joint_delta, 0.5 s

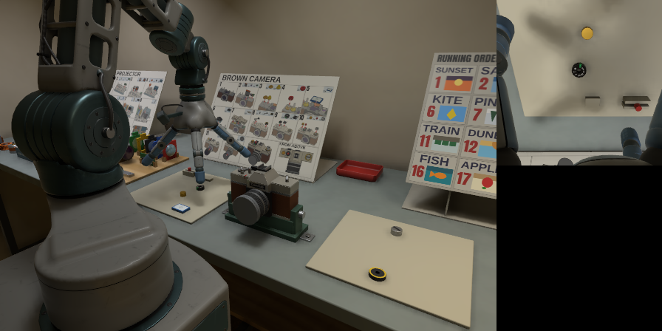R joints -67 52 11 118 0 50 -32, 444 238 78, 0 0 -100, 69 73 0, 160, tips 0 -93 158, 125 0 138, 0 91 158, -124 0 138. Torso joints 533. Base. Camera -90 -313 350, 75 56 -35, 59 -81 -3

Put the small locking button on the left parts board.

R504497474488500538499480t500515500i500500500m500488499r500500500 B500500500
